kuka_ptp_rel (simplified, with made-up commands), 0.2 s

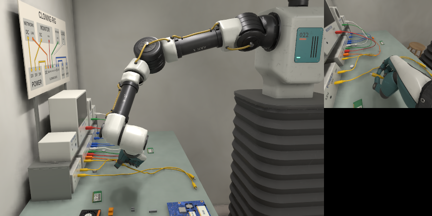R joints -45 77 73 -109 90 29, 13 -619 79, -30 -51 -81, -86 51 0, 0, tips 18 35 106, 19 55 108, 7 45 62, -10 43 56, -22 42 51. Torso joints 444. Base. Camera 879 -542 470, -97 8 -21, 8 100 0

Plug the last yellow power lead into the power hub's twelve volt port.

PTP_REL {A1 -1.72, A2 0.39, A3 0.63, A4 -4.03, A5 -3.86, A6 -5.86}
